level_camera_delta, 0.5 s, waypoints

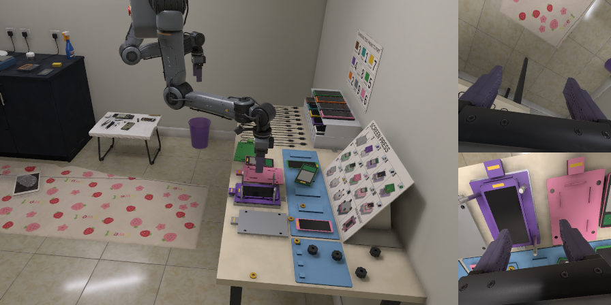R 139 710 1103, 0 100 0, 6 0 100, 73. L -158 634 1876, 0 100 0, -27 0 96, 94. Base. Camera 828, 2 52 86, 100 -3 0

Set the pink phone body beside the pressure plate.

R509521674500494500500 L500500500 B500500500
